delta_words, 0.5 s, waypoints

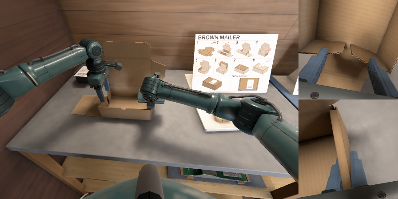R 12 447 462, 3 84 54, 100 1 -8, 9. L -204 393 463, 1 100 0, -7 0 -100, 66. Base. Head 0 43. Camera 476, 0 68 73, 100 0 0

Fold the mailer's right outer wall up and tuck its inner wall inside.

R right 1 down 15 away 2 tipaway 0 open 15 L left 1 down 10 tipnear 1 open 1 B500500500
